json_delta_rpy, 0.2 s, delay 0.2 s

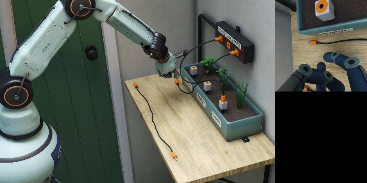R 566 271 106, 30 48 -83, -34 -75 -56, 21, tips 0 28 99, 12 7 146, -12 7 147. Camera 403 -1213 985, 0 84 -54, 99 -6 -8

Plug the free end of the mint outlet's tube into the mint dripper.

{"arm": {"position": {"x": 2.5, "y": 2.9, "z": -13.4}}}
